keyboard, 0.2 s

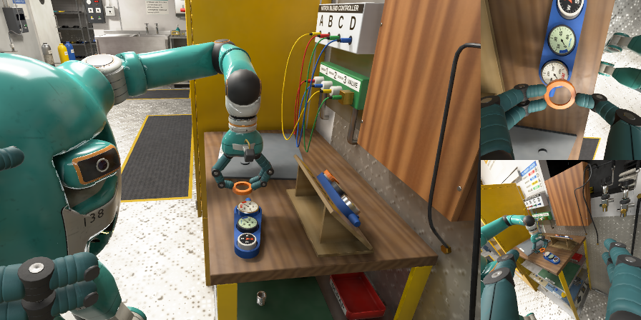R -146 128 177, 69 14 71, 68 19 -70, 126, tips 0 -75 146, 12 74 147, -12 74 147. L 8 374 616, 0 100 -1, -99 0 -13, 38, tips 0 28 130, 12 -27 131, -12 -27 130. Base. Camera 445, 1 44 90, 100 -1 0

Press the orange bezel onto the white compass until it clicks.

L> d4 f6 s45 e3 x15 thumb 0 -2 -1 index 0 1 -1 middle 0 1 -1
